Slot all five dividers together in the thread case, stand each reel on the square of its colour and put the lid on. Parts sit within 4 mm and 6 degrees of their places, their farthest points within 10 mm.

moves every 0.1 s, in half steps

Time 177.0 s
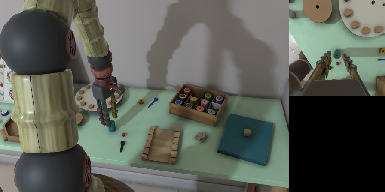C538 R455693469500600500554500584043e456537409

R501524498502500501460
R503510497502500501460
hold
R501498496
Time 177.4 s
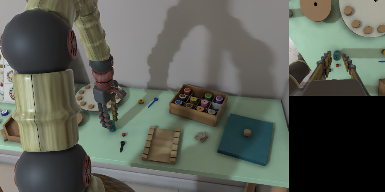C538 R455696469499600500554500584037e456540410

R500498497500500500460
hold
hold
hold
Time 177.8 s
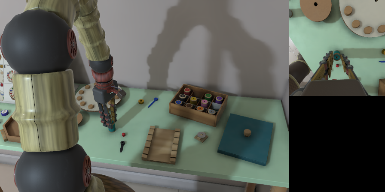C538 R455697469500600500554500584028e456540410

R501484498
R501468498
R501450498
R504438498
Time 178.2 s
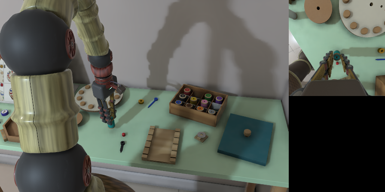C538 R455690469500600500554500584028e456536408

R520424501
R542418506
R571440511
R595468516
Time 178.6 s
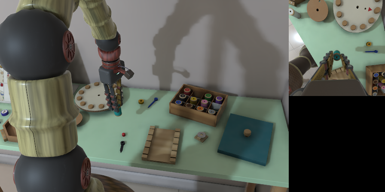C538 R466676471499600500554500584028e461528401

R605492517
R607498518
R605502517
R605500517
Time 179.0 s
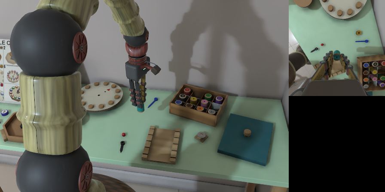C538 R489676476499600500554501584028e472531403

R607502515
R607500518
R605502517
R605502517
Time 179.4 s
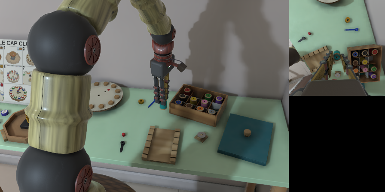C538 R509677480499600500554501584028e484536406

R607502515
R608500516
R605502517
R605500517
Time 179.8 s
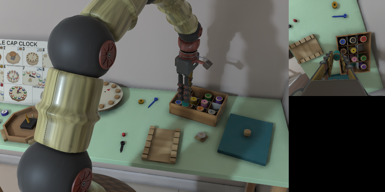C538 R535678484499600500554501584028e496543409

R605502517
R603500517
R595502516
R587500514
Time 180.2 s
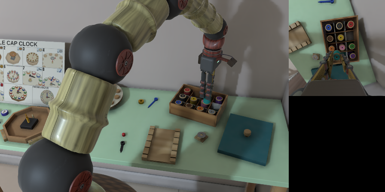C538 R557679488499600500554501584028e508554411

R565500509
R542496506
R519496502
hold
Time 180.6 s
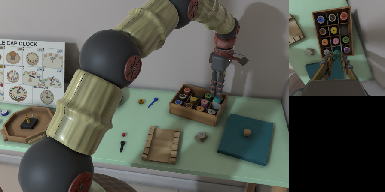C538 R565679490499600500554500584028e513560412

hold
hold
R498496499
R497496500
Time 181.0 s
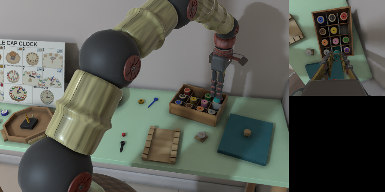C538 R565679490500600500554500584028e513560412

hold
hold
hold
R497506497
R497520497
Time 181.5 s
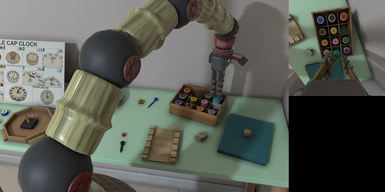C538 R565680490500600500554500584028e513560412

R497536497
R496544499
R496546499
R498542499
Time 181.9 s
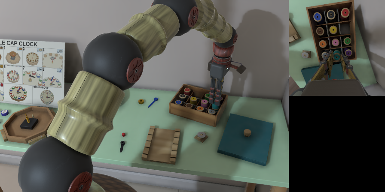C538 R565689490499600500554500584028e514566414

R500532497
R498520499500500500510
R497506497500500500506
R497498497
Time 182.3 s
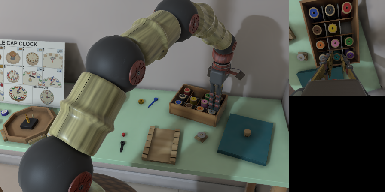C538 R565695490499600500554501584028e515570415

hold
hold
hold
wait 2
R498486499
